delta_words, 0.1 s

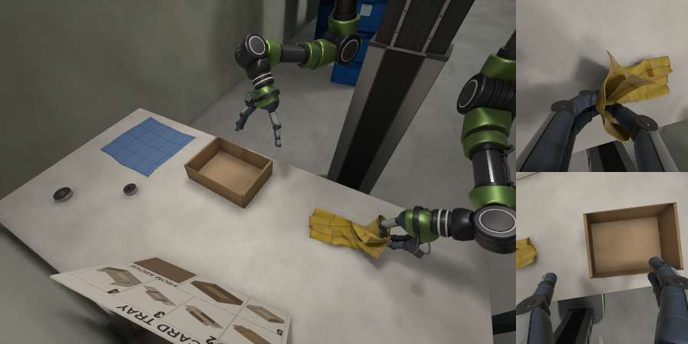R -8 491 587, -19 94 -28, -83 0 56, 126, tips 0 -75 145, 12 74 146, -12 74 146. L 344 618 290, -25 95 16, -79 -30 53, 0, tips 0 7 146, 12 -4 147, -12 -4 148. Base. Camera 693, -1 76 66, 100 2 0

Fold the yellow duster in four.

R right 0t500501500i500500500m500500500 L right 19 down 26 near 13 tipaway 1 tipleft 1t500482491i500514493m500516492 B500500500
